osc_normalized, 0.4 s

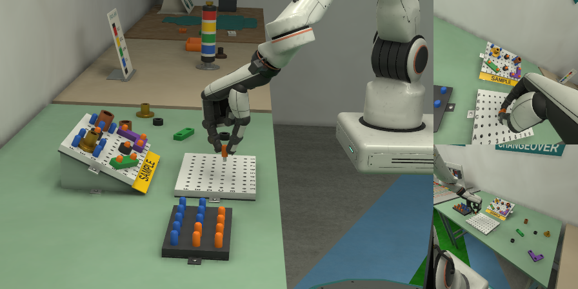R 512 297 105, -1 0 -100, 83 -56 -1, 0, tips 21 51 176, 23 82 178, 9 62 92, -14 58 81, -31 59 74. Camera 595 1799 591, -4 -95 -31, -100 3 3

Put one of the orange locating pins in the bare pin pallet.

[-0.038, -0.589, -0.005, 0.000, 0.000, 0.000, 1.00, -0.007, -0.004, 0.000, 0.000, 0.000, 0.000, 0.000, 0.011, -0.016, -0.006, 0.013, -0.009, -0.002, 0.004, -0.007]
